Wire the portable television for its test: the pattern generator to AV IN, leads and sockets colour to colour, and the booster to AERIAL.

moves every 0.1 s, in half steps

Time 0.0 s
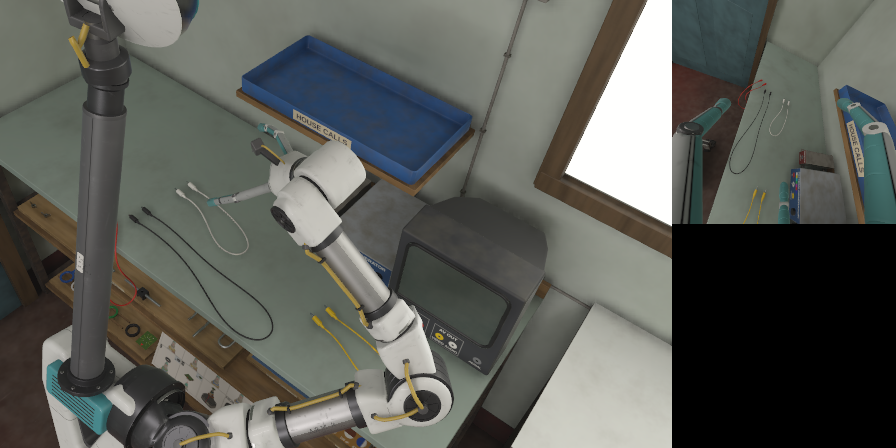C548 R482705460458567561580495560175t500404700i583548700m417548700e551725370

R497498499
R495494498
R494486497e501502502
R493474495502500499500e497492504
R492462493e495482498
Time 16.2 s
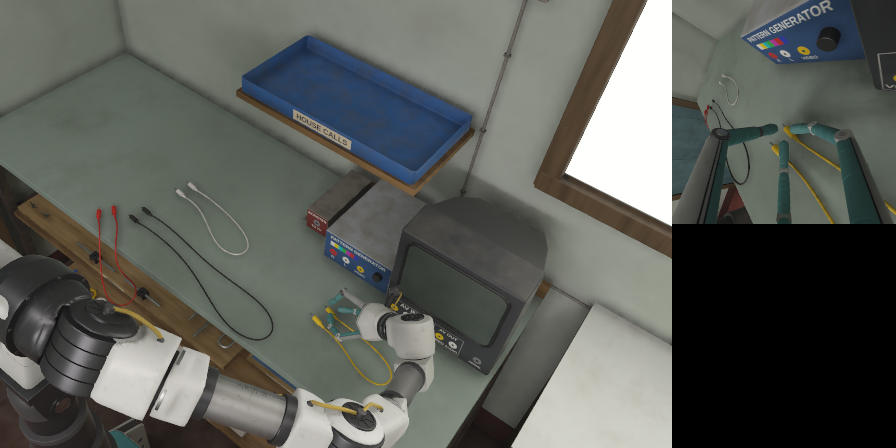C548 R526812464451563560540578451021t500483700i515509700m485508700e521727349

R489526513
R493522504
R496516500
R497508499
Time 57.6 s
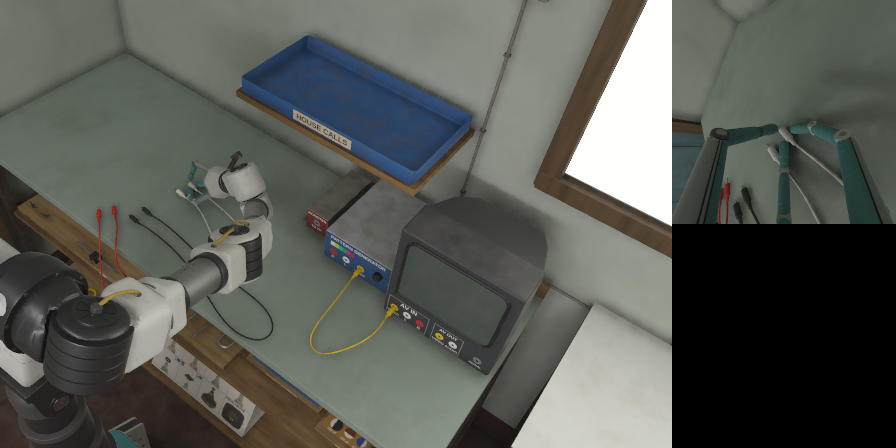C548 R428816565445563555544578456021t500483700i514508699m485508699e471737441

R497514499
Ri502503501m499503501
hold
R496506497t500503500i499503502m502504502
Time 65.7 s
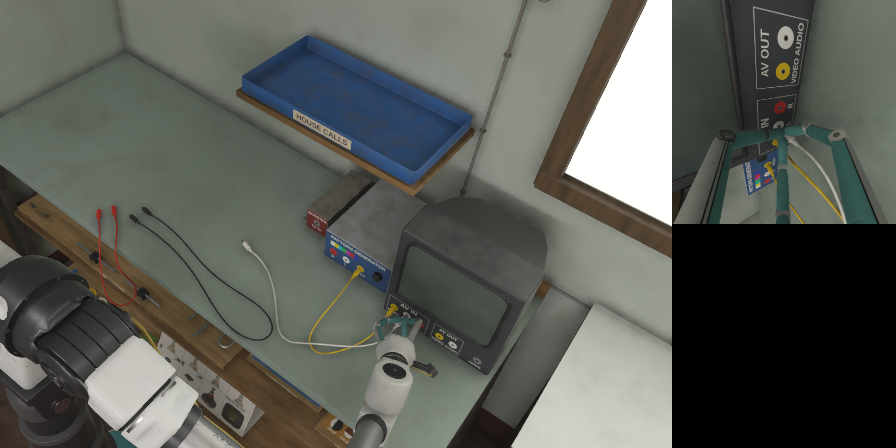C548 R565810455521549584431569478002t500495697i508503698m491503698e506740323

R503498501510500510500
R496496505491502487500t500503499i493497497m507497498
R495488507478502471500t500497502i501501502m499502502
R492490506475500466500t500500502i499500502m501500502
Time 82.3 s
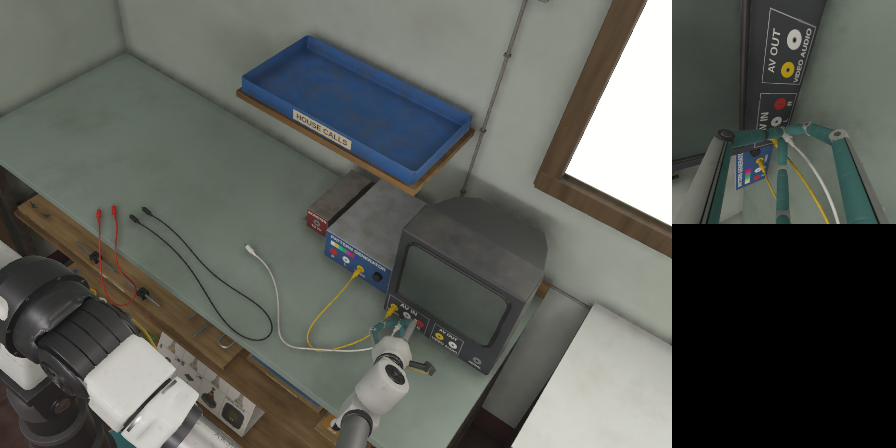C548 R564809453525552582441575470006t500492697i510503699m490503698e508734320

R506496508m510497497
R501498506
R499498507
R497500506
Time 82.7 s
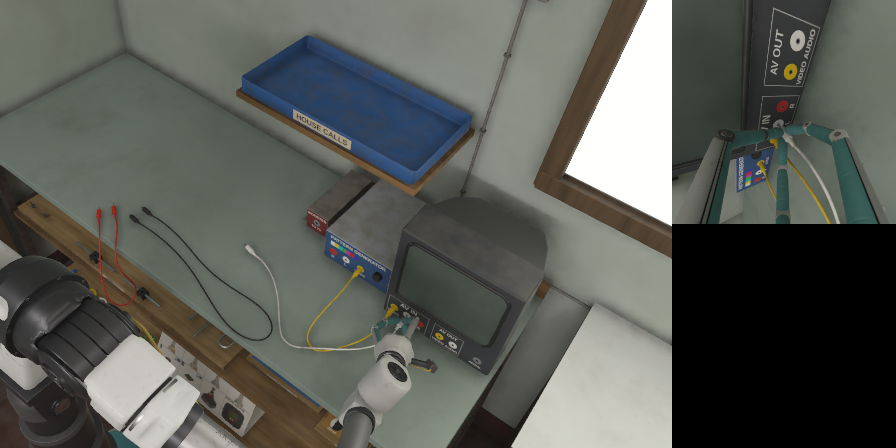C548 R565809454525552582441575470006t500493697i510503699m490503699e509734321

R498500505
R498498505
R501496506
hold
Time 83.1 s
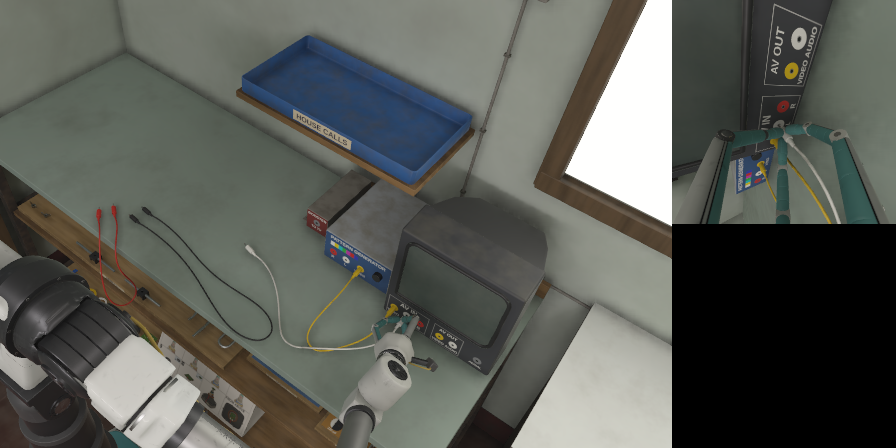C548 R565809455525552582441575470006t500493697i510504699m490503699e509734322

R501496502m511497496
Rt500502500i489496496
hold
Ri489495496
hold
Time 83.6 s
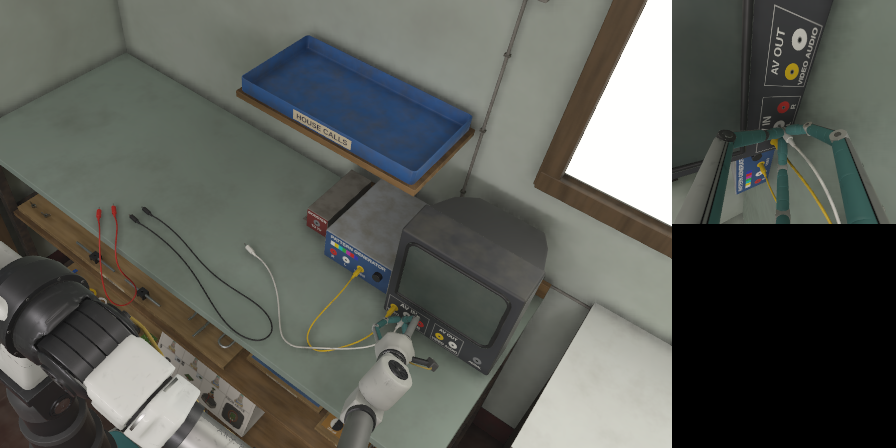C548 R565809455525552582441575470006t500493697i510504699m490503699e509734323

R498496501503500501500
R500498500510500510500
R502500499516500521500
R504500498519500526500m511498496
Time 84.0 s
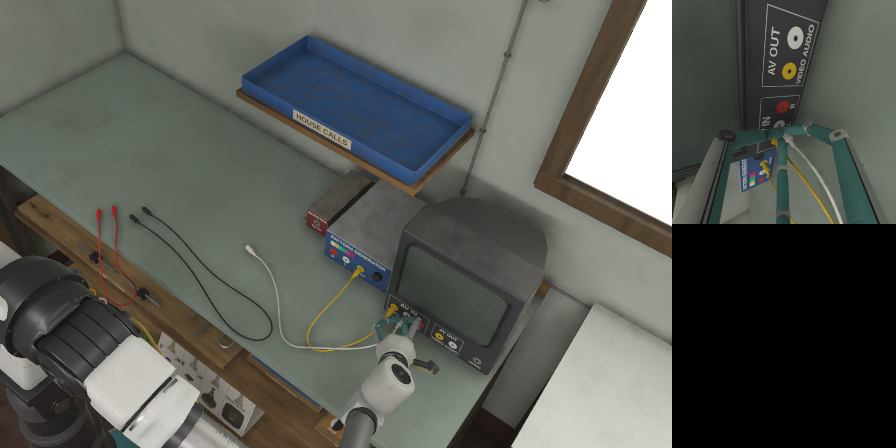C548 R565810455522550584437573473006t500493697i510503699m490503699e508735323

R503498501515500519500
R499498503503500501500
R496494505488500482500i490496496
R492492506477500469500
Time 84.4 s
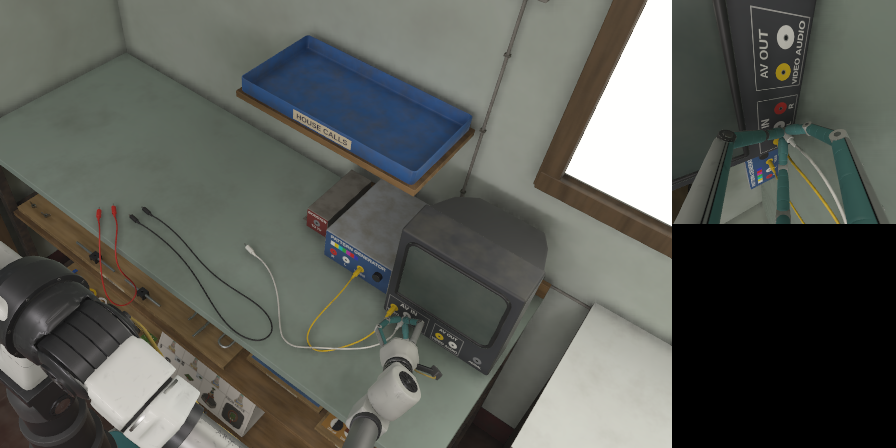C548 R566810456520548586434571475004t500494697i510502698m490504698e508736323

R492492506477500469500i489497497
R497496504492500489500i489498497
R501498502507500510500
R504500498521500527500m511496497
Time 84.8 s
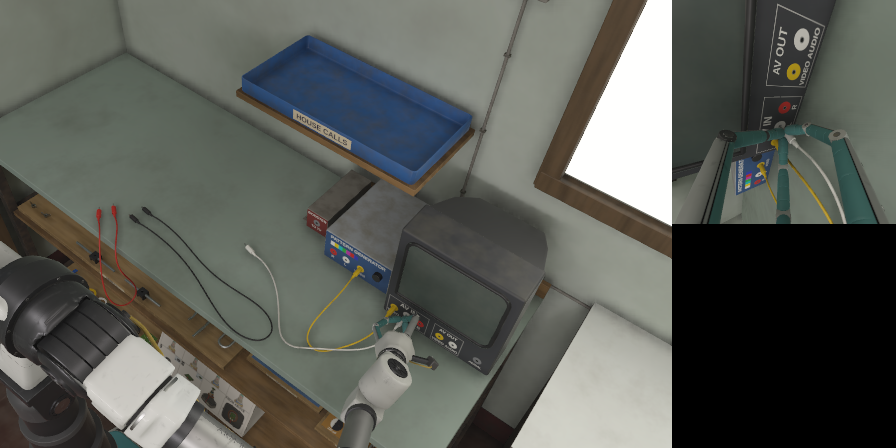C548 R566809456524552582441575470003t500495697i509503698m492503698e509734323

R504500498523500531500i491497497m508497498
R501498497512500514500
R498496501496500493500t500503499i492496497m507496497
R492494502486500478500
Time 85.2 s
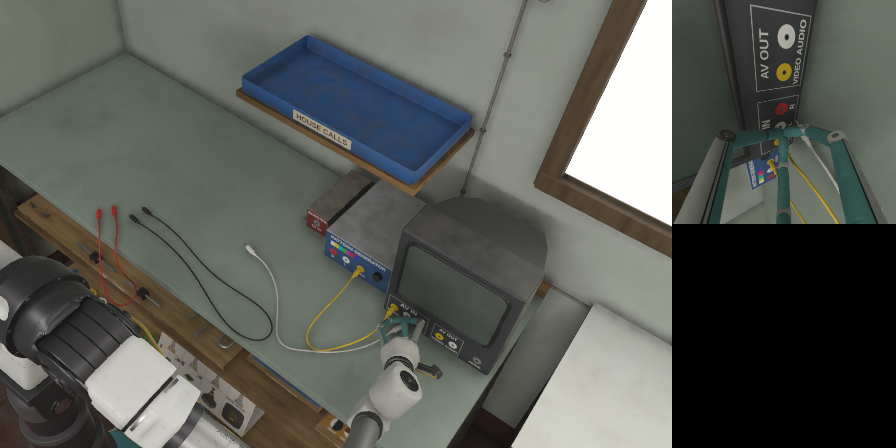C548 R566810456519547586433570476000t500494697i505502698m494502698e508736323

R492492502482500475500t500500502i499500502m501500502
R494494501486500482500
Rt500501501i497499501m502500501
Rt500504501i496498500m504498500
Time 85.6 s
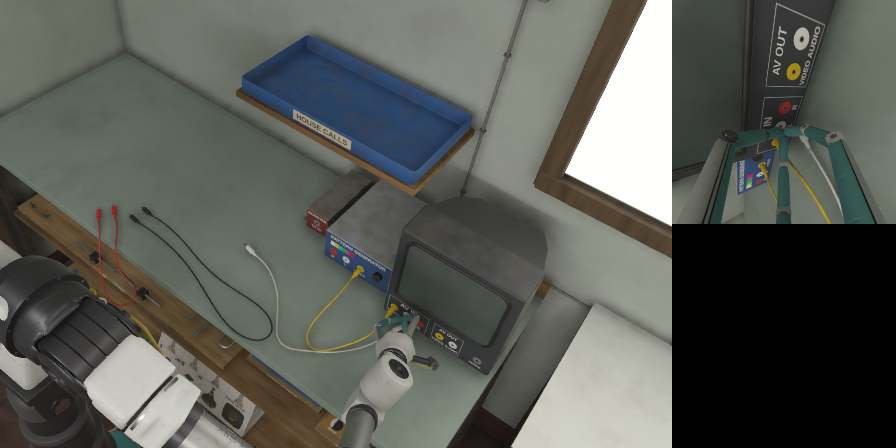C548 R566809456524552582441575470000t500494699i506503700m494503700e509734323

Rt500504498i493497497m507497497
Rt500505498i492496497m508496497
Rt500505498i491495497m508495497
R496496497i492496497m507496497
R491494487t500501499i497499498m503499498
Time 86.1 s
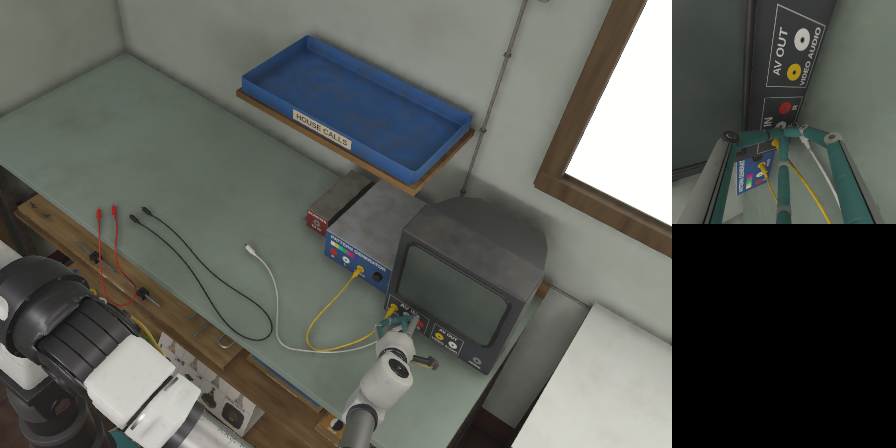C548 R566809456524552582441575470000t500495700i505503700m495503700e509734323

R484492474499500498500t500493500i505503499m495503499
R480490467496498493500t500489500i510506499m491506500
R476492467491496487500t500490500m491505500
R476494472485492481500t500495500
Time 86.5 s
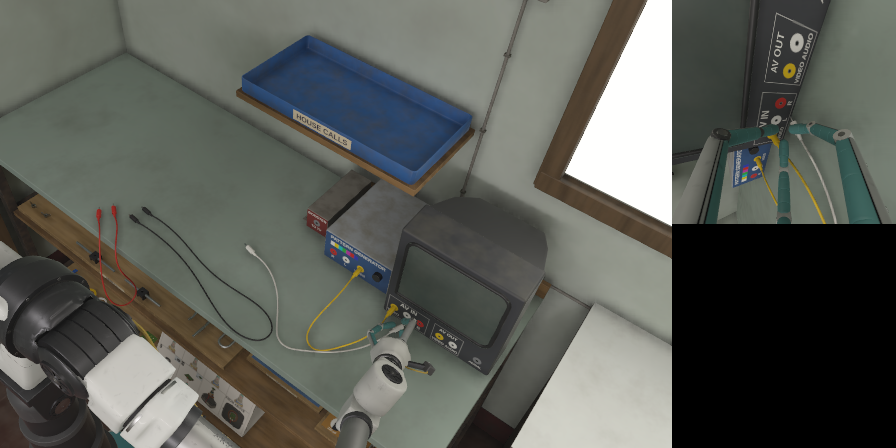C548 R563808451526554580445577466020t500483699i514508699m486508699e508732318

R474498477482492475500m498501500
R474498480478490471500
R474498480478488471500
R477498483477488474500
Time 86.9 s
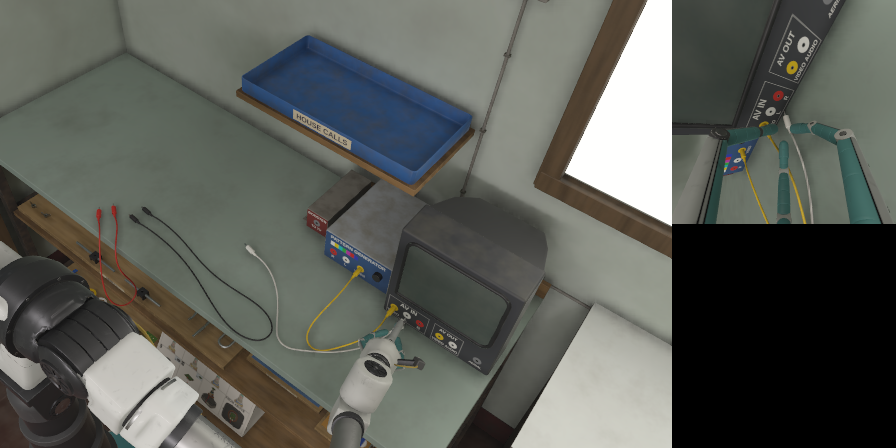C548 R559809446530559575461579453021t500483699i515509699m485508699e509727316

R480498483482490478500
R483498489484492483500
R485498490489494488500
R491496496494496492500
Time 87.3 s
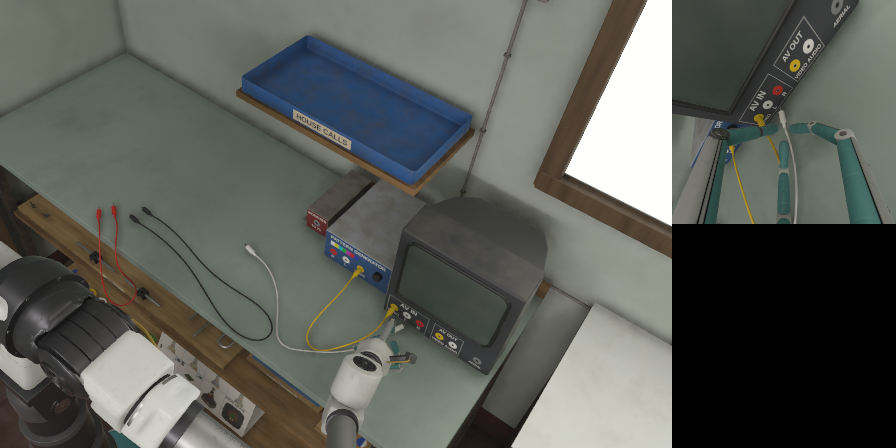C548 R556809444533562571472578444021t500483699i515509699m485508699e511721316

hold
R497496499499498498500
hold
hold
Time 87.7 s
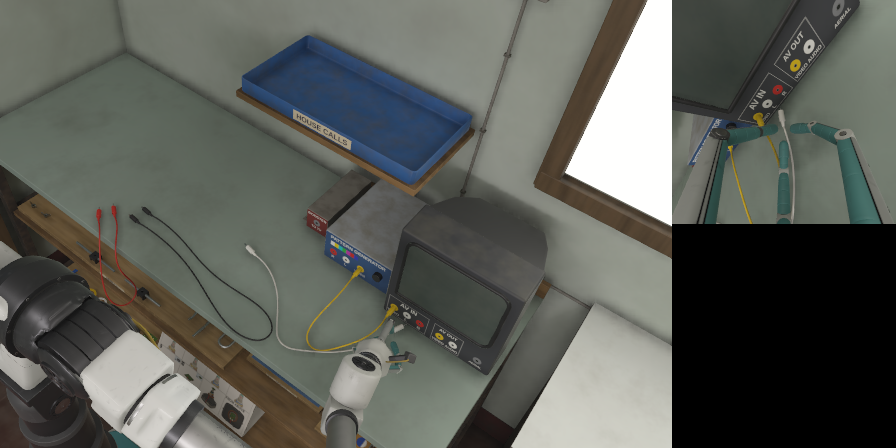C548 R556809444533563571473578443021t500483699i515509699m485508699e511720316

R499498503
R509502513
R520506525500502500500
R532510539
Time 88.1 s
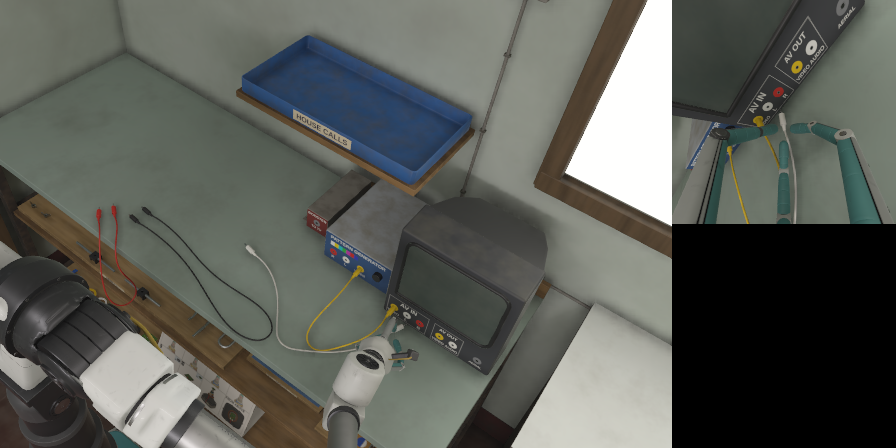C548 R559810446533563571473578444021t500483699i515509699m485508699e512722318

R538514546
R530514548500502500500
R516514543
R505516531
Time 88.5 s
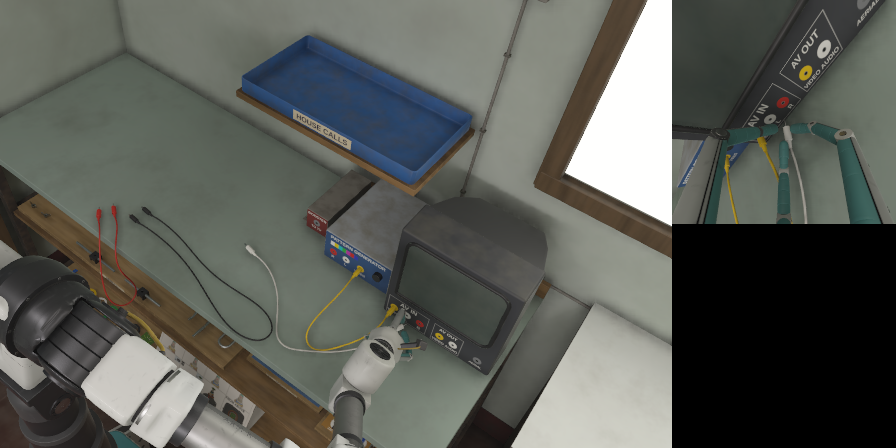C548 R564813454534563570472578444021t500483699i515509699m485508699e513727325

R500518516
R497520506
R496518502
hold
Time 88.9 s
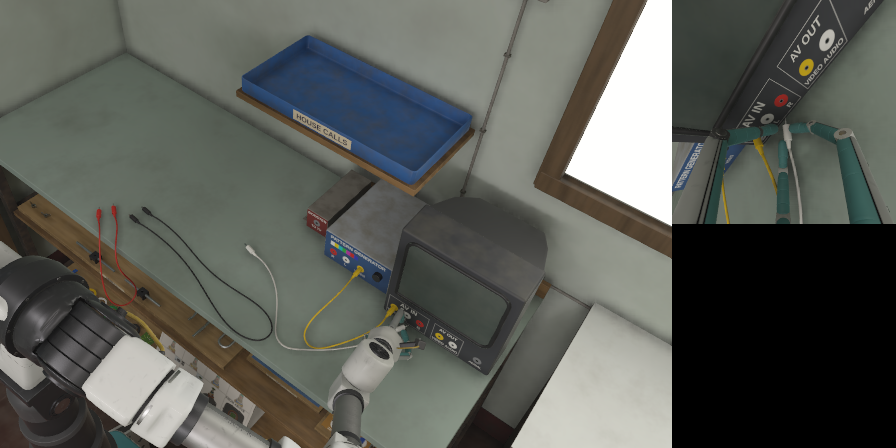C548 R564817456534562570473578444019t500483699i515506699m486506699e513731328

hold
R497506499i500504501m499504501
Rt500502500i498503501m502503501
Rt500505500i496501501m503501501
Rt500504500i500504501
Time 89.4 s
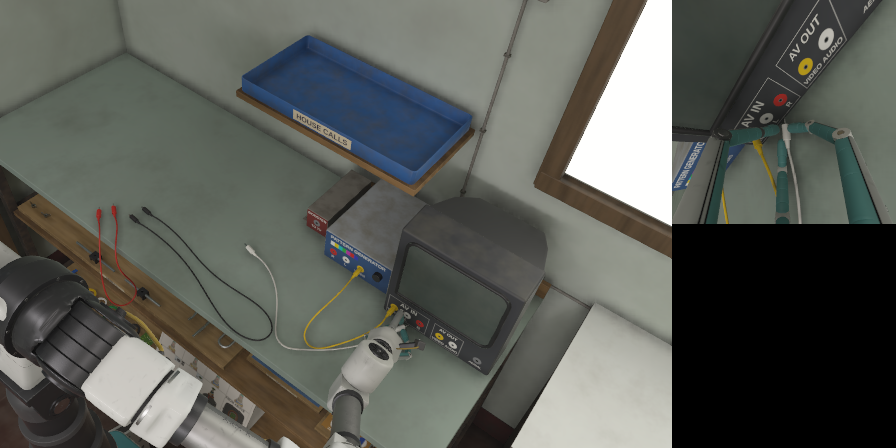C548 R564817456534562570473578444015t500486699i514504699m486504699e513732328

Rt500504499i494500499m506500499
Rt500505498i491499498m509499498
R499498498t500505498i490498498m510498497
R500490496
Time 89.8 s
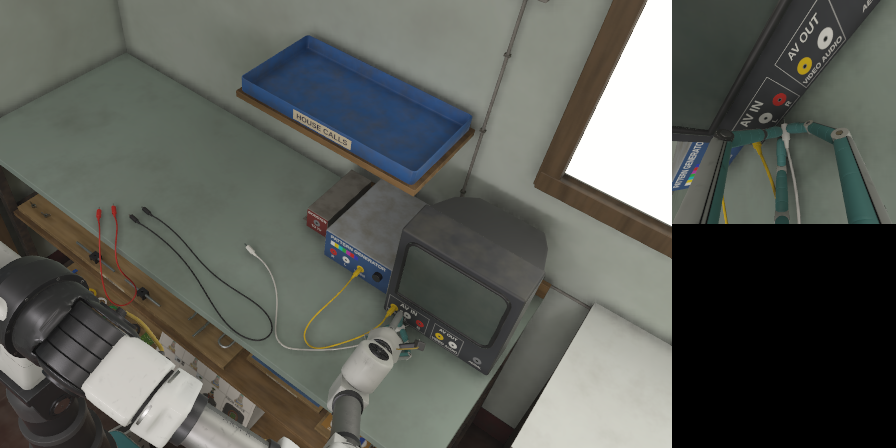C548 R564817456534563570472578444011t500491698i513503699m487503699e513732328

R500482491t500503499m510499497
R502476483i490498497
R506472472m510498497
R510474463
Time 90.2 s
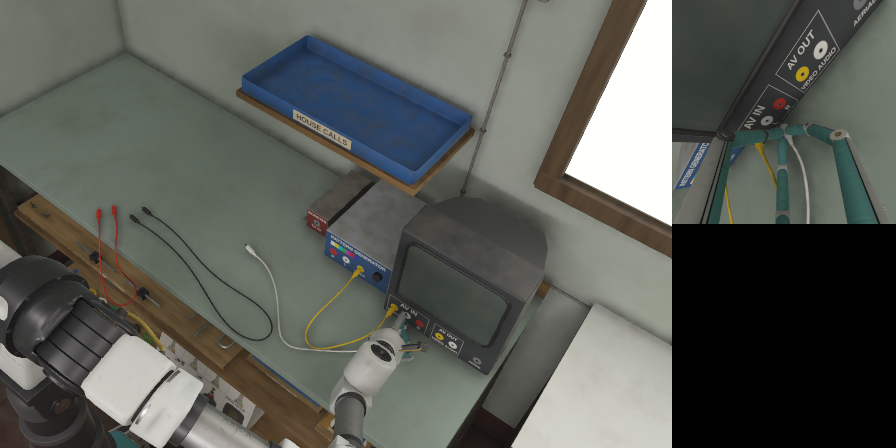C548 R565814452534563570472578444001t500493697i506503697m494503697e513728325

R511476460t500501500
R507482467m504498499
R502488478t500496503i503502503m497502503
R502492490t500499502i500501502m500501502
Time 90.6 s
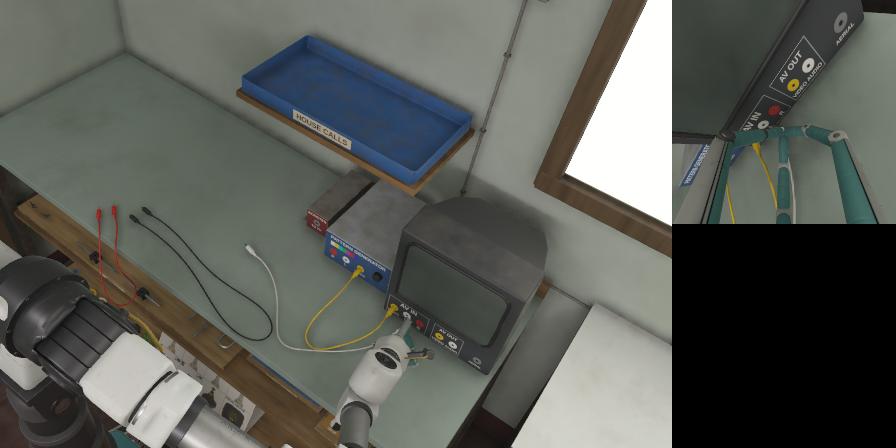C548 R567811447534563570472578444003t500491699i507504699m493503699e513723321

Rt500501502i499500502m502500502
Rt500505500i496498500m504498500
R497496499t500505500i496498500m504498500
Rt500503499i496498499m504498499
Rt500505498i494496497m507496497
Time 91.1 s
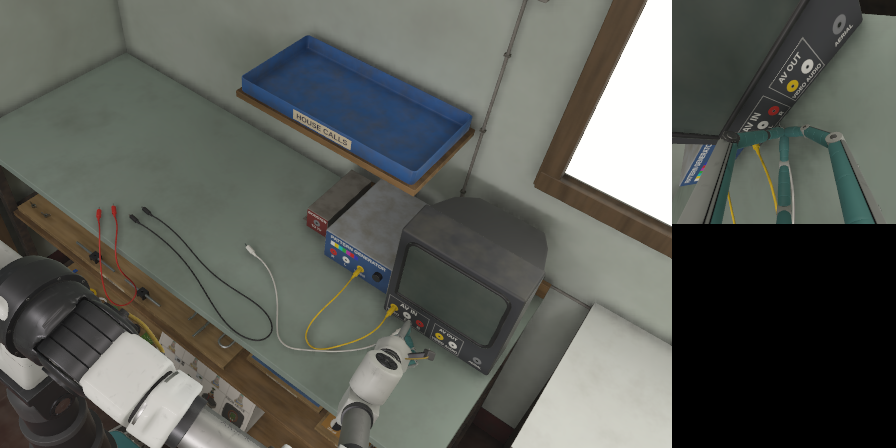C548 R567811447534563570472578444000t500494700i505503700m495503700e513723321

Rt500506498i493496497m507495497
R495498503500504500500t500503499i495497498m505497498
R489498508500510500500t500497499i502501499m498501499
R484498513500514500500t500490500i508505500m492505500
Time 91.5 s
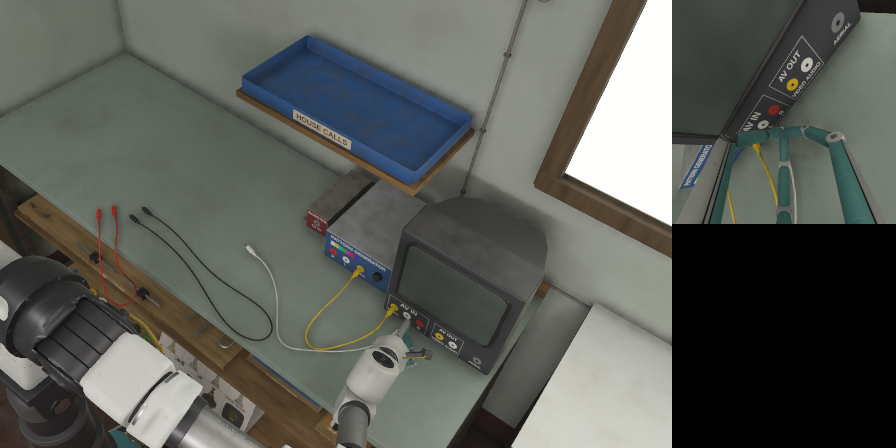C548 R566811447536563569470578445001t500492699i506504699m494503699e513724321

R484498513499514498500t500489500i509506500m490506500
R488496511499512498500
hold
R495496503i501500500m499500500
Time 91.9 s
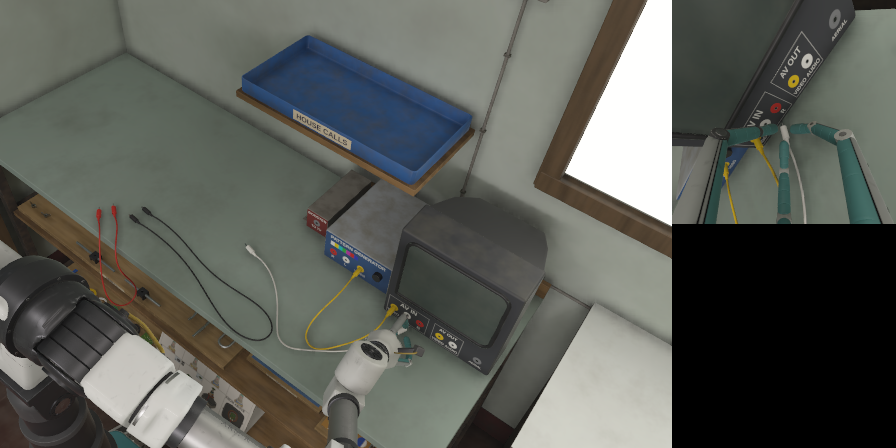C548 R565811449541563566467578446022t500483700i514509699m485509700e512726322

hold
hold
R498498501
R502502512500504500500
R504506525500506500500
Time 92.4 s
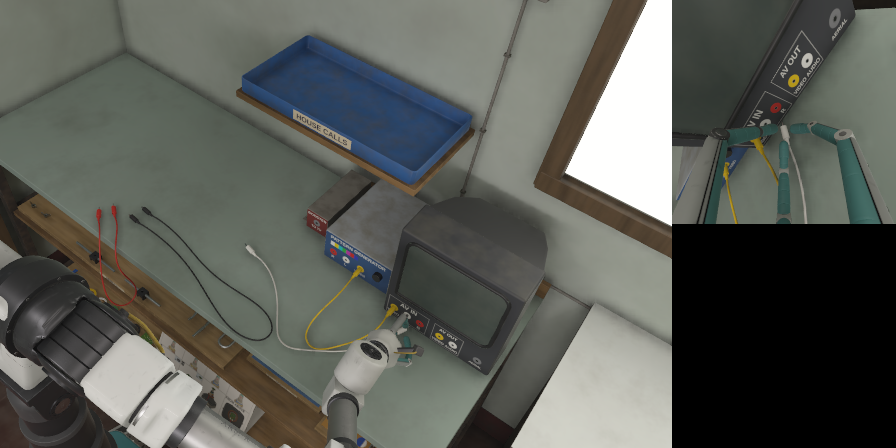C548 R565811449541563566467578447022t500482700i515509699m485509700e512727323

R504510534500506500500
R502512533500504500500
R500516521
R498518513
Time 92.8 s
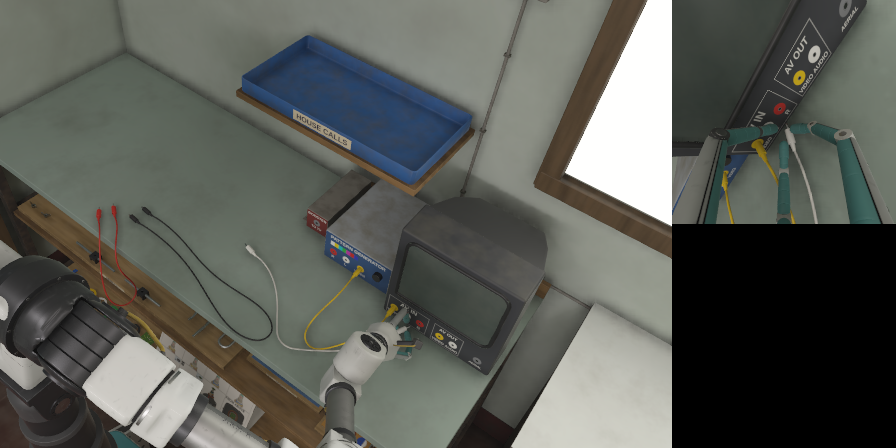C548 R566814455543563565465578448022t500482700i515509699m485509700e512732327

R496520505
R496518502
hold
R497508499i501503501
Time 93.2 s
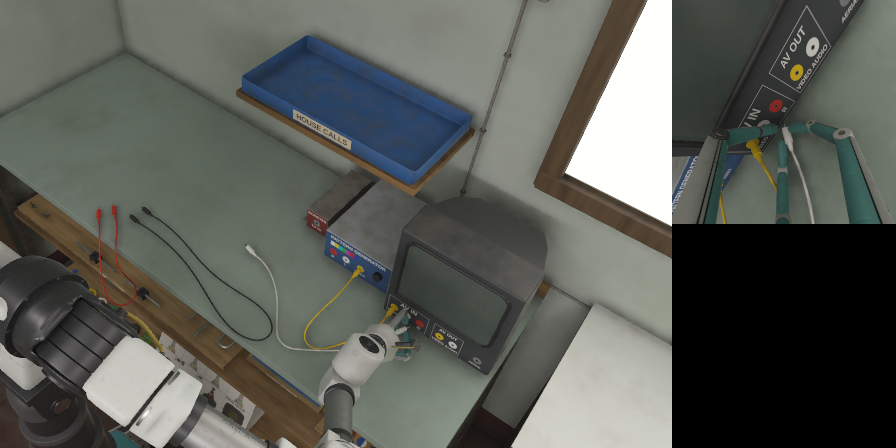C548 R566817455543563565465578448019t500482700i514505699m486505699e512735329

Rm499505501
Rt500503500i498503501m502503501
Rt500502499i498502500m503502500
Rt500506498i492499498m508499498
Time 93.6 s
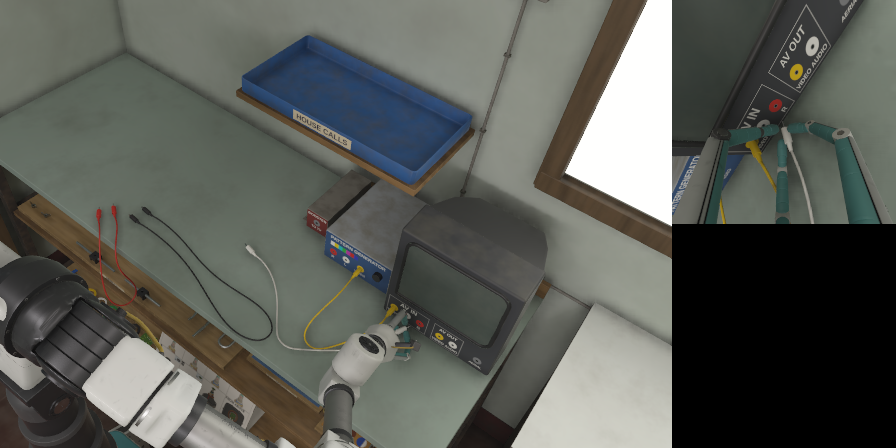C548 R566817455543563565465578448016t500485699i513504699m487504699e512735329

Rt500506498i492499498m508499498
hold
hold
R497500499i493500499m507500499
R497496499
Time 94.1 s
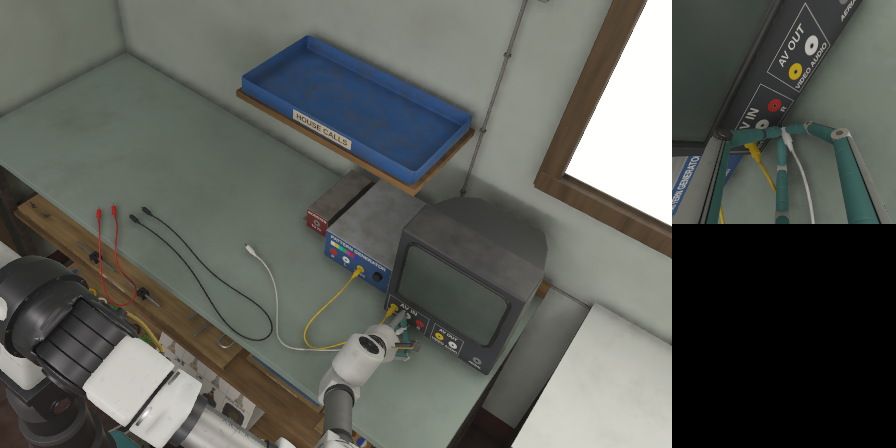C548 R566817455543563565465578448010t500490698i512503698m489503698e512735329

R499492498t500502500
R501490493
R500488484t500502500i492499498m507499498
R500490475m508498498
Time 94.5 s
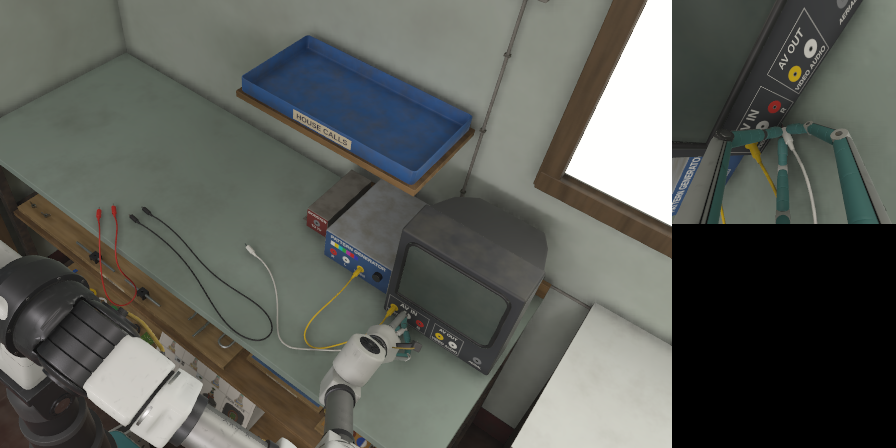C548 R566816454543563565465578448009t500491698i512504699m489504699e512734328

R500492470t500502500
R501494472
R502496474
R501496481
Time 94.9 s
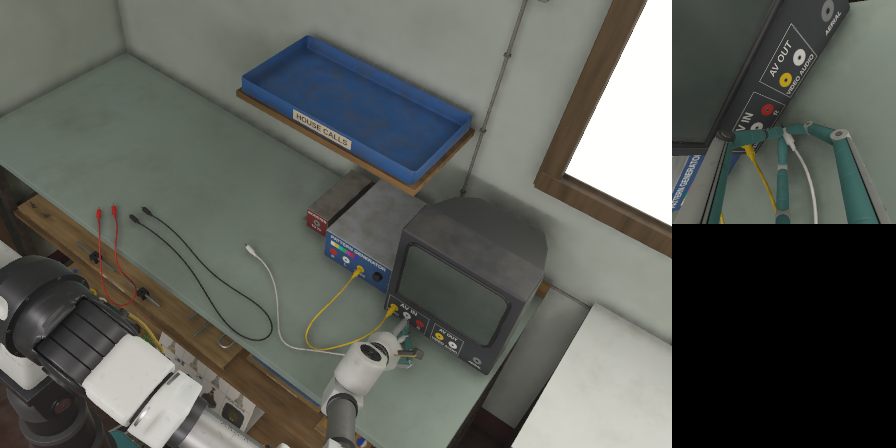C548 R567816449543563565465578448007t500492698i511504699m490503699e512731324

R499496489
hold
hold
hold
R506498481500504500500
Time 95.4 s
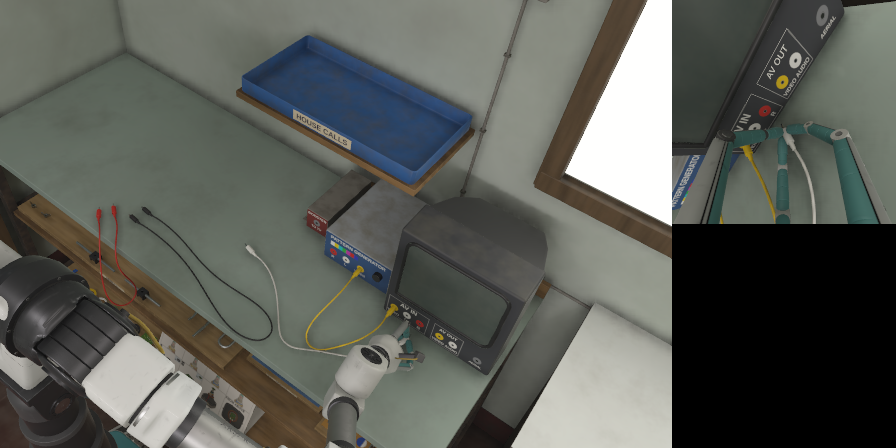C548 R567816448543563565465578448007t500492698i511504699m490503699e511730323

R512496462500508500500
R519496442500514500500
R523494433500516500500
R525496428500518500500
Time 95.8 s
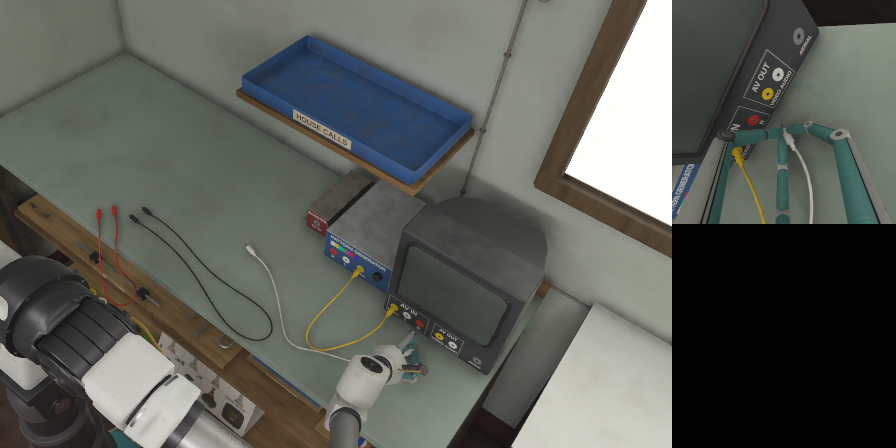C548 R570816439547563562461578450007t500492698i511504699m490503699e510727319

R527496427499518498500
R525496428499518498500
R525496428500516500500
R523496429500512500500
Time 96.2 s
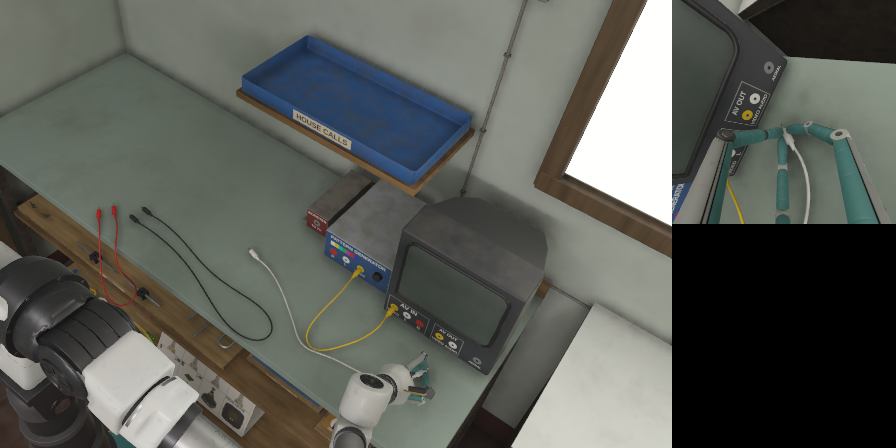C548 R576816426554563556456578454007t500492698i511504699m490503699e509721314

R520496435500504500500
R506496465500490500500
R491496496500474500500
R479498520500462500500
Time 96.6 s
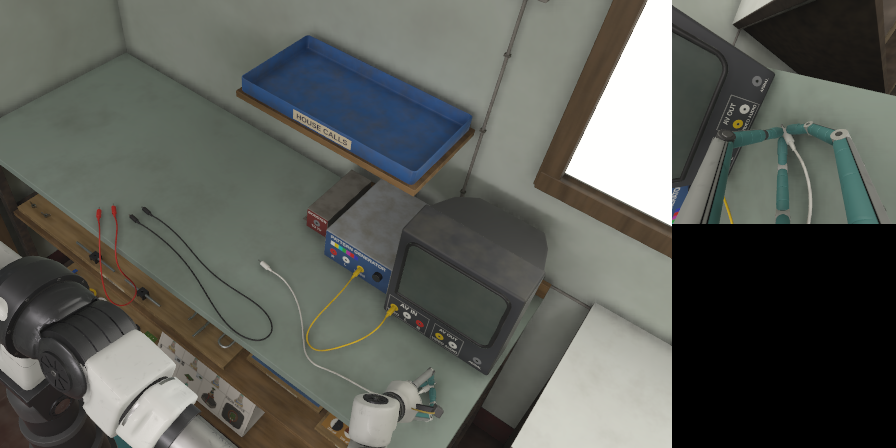C548 R578815419552563558458578453007t500492698i511504699m490503699e509717310

R473498530500456500500
R472498533500456500500
R473496535500458500500m507499498
R477496542500464500500
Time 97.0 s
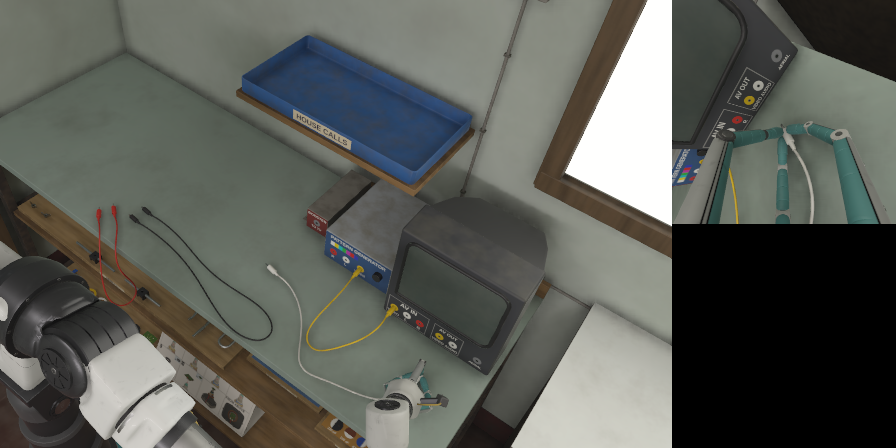C548 R572816425535563569472577443007t500492698i511504699m490503699e505724309

R479496550502470499500
R481496553500476500500
R483496552500482500500
R485494553500486500500
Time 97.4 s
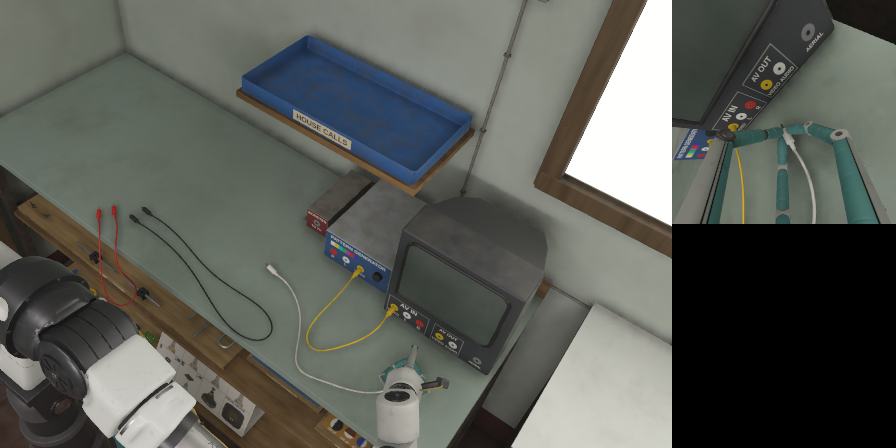C548 R569816434523563574481578440007t500492698i511504699m490503699e506729314

R484498551500488500500e515518537
R486498550500490500500
R488498545500492500500
R489500535500494500500
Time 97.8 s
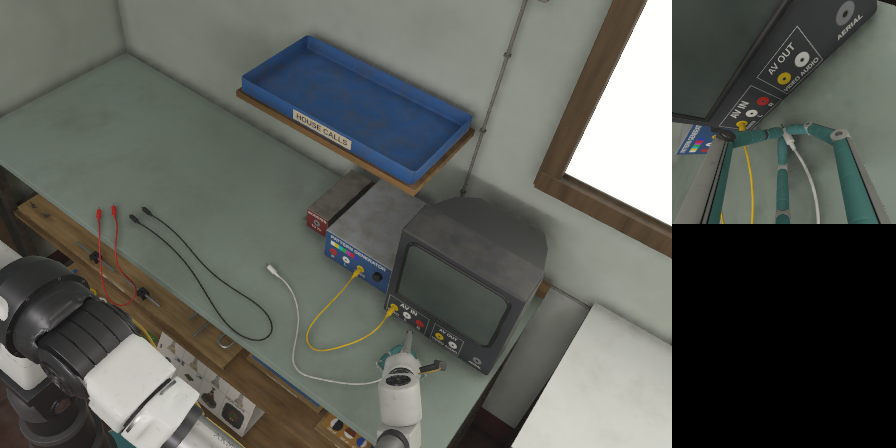C548 R566816443518563575485578439007t500492698i511504699m490503699e509731320

R493500524i494498498m505499498
R496500514i498499500m502500500
Rt500499500i501500500m499500500
Rt500498500i501501500m499501500
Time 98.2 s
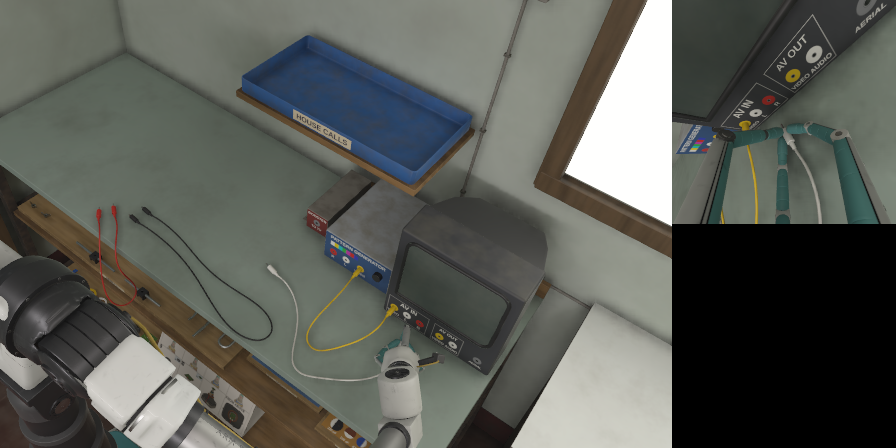C548 R566816446517563576486578438008t500492698i512504699m489503699e509733322

Rt500497500i501501500m498501500
Rt500497500i502502500m498502500
Rt500497500i503502500m497502500
Rt500496501i502502500m498503500
